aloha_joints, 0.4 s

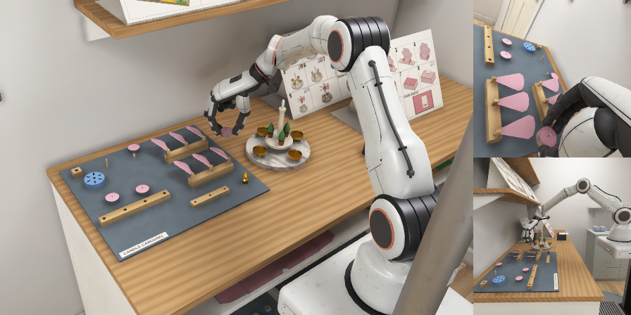R joints 20 46 76 31 63 -113, 751 -96 106, 2 4 -100, 66 75 4, 30, tips 21 41 177, 33 93 178, 9 91 178, -15 60 79, -31 60 72. Torso joints 585. Base. Camera -215 617 898, 63 -49 -60, -59 -80 4
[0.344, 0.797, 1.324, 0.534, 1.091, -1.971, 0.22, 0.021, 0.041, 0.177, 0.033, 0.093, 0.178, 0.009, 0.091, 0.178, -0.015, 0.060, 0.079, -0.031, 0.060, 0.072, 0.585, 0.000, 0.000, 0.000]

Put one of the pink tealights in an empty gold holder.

[0.482, 0.964, 1.056, 0.414, 1.275, -2.047, 0.11, 0.022, 0.050, 0.175, 0.033, 0.089, 0.177, 0.009, 0.087, 0.176, -0.015, 0.060, 0.079, -0.031, 0.059, 0.072, 0.585, 0.000, 0.000, 0.000]
